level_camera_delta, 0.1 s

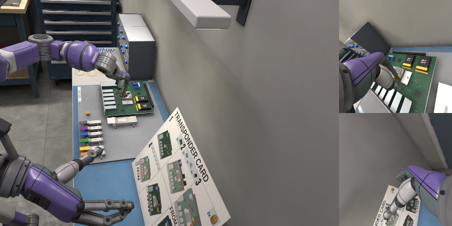R -60 401 309, 72 27 64, 57 30 -76, 96, tips 15 -12 123, 21 106 124, 4 106 125, -13 107 122. L -137 720 1047, -1 100 0, -40 0 -92, 2, tips 15 -35 124, 16 -59 125, 6 -45 63, -10 -42 56. Base. Camera 815, 7 61 79, 99 -11 0

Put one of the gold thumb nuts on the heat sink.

R500500500 L522514501501501499498t502485494i502515494m500500500r500500500 B500500500
